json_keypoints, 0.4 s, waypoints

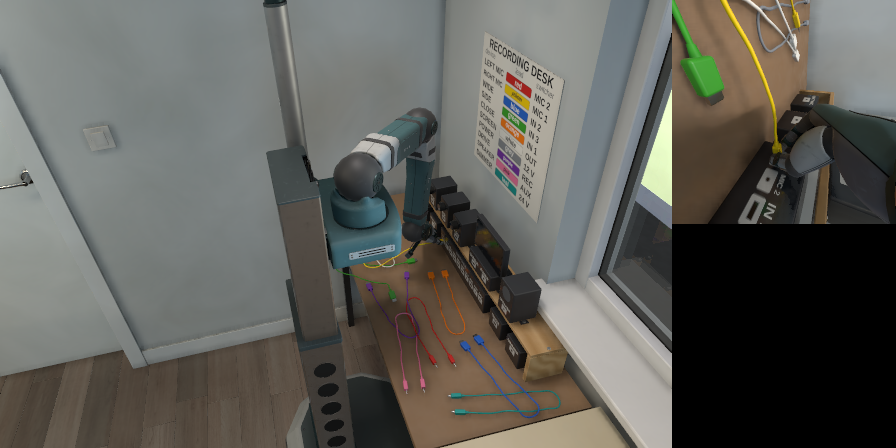R 410 326 45, 71 -3 -70, -1 100 -4, 0, tips 16 38 124, 16 59 125, 7 45 63. Base. Camera -146 -997 1219, 11 79 -60, 97 -21 -9
{"arm": {"points": [324.1, 329.6, 129.6, 409.6, 316.4, 45.8, 409.5, 336.3, 44.9], "thumb": [16.3, 37.9, 123.6], "index": [15.7, 58.7, 125.2], "middle": [6.5, 45.1, 62.7]}, "base": [0.0, 0.0, 0.000]}

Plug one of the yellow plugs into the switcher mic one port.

{"arm": {"points": [322.8, 329.6, 129.1, 408.0, 316.7, 45.0, 407.8, 336.7, 44.1], "thumb": [19.3, 62.9, 111.6], "index": [20.7, 31.7, 112.3], "middle": [6.5, 45.2, 62.7]}}
